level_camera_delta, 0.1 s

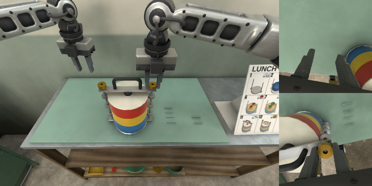R 46 282 314, 0 100 -1, 100 0 0, 27. L -225 294 426, 0 100 1, 99 1 -14, 42. Base. Head 0 46. Camera 518, 0 72 69, 100 0 0

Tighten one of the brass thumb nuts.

R500501500500500500473 L529477466499497499500 B500500500
